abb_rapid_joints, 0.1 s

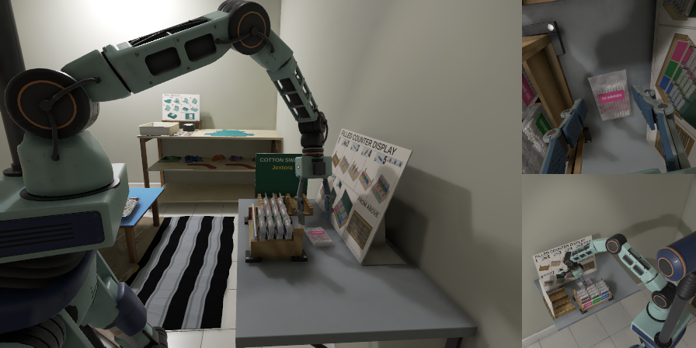R joints -2 60 20 76 -38 58 135, 602 71 56, -3 -26 -97, 99 -14 0, 72. Torso joints 405. Base. Camera 187 -548 400, 34 90 -28, 94 -35 3
MoveAbsJ [-1.6,59.7,20.3,75.8,-37.8,58.4,134.9], vmax, fine, tool0;
g_MoveTo 72.4;
Set_torso [404.7];
Set_base [0.0,0.0,0.0];

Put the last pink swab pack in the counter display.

MoveAbsJ [-2.2,62.5,19.0,73.8,-37.1,57.6,137.1], vmax, fine, tool0;
Set_base [0.0,-0.1,0.0];
